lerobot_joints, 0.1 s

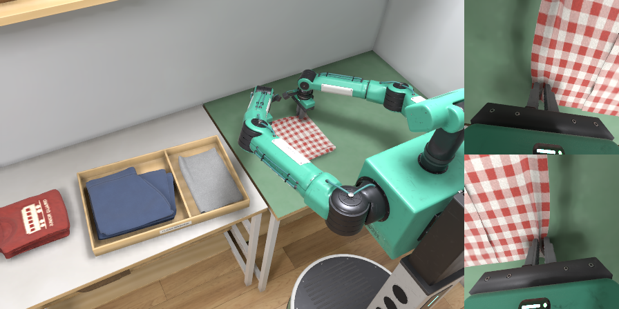R joints 74 12 -85 51 77 -80 -52, 753 -100 794, 1 0 -100, 100 2 1, 11. L joints 85 13 -110 52 99 -69 -50, 751 115 794, 0 0 -100, -100 -2 0, 11. Torso joints 615. Base. Camera -338 843 2166, 57 -31 -76, -45 -89 3
{"right_j1.pos": 73.9, "right_j2.pos": 12.1, "right_j3.pos": -85.3, "right_j4.pos": 50.6, "right_j5.pos": 76.7, "right_j6.pos": -80.4, "right_j7.pos": -52.5, "right_grip.pos": 10, "left_j1.pos": 84.5, "left_j2.pos": 12.6, "left_j3.pos": -110.4, "left_j4.pos": 52.1, "left_j5.pos": 99.1, "left_j6.pos": -69.3, "left_j7.pos": -49.7, "left_grip.pos": 10, "t1.pos": 615.0, "forward.pos": 0.0, "left.pos": 0.0, "turn_left.pos": 0.0}

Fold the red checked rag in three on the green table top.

{"right_j1.pos": 73.7, "right_j2.pos": 12.2, "right_j3.pos": -85.5, "right_j4.pos": 51.2, "right_j5.pos": 76.5, "right_j6.pos": -80.7, "right_j7.pos": -51.9, "right_grip.pos": 8, "left_j1.pos": 84.5, "left_j2.pos": 13.1, "left_j3.pos": -110.6, "left_j4.pos": 53.5, "left_j5.pos": 98.9, "left_j6.pos": -68.9, "left_j7.pos": -48.9, "left_grip.pos": 7, "t1.pos": 614.7, "forward.pos": 0.0, "left.pos": 0.0, "turn_left.pos": 0.0}
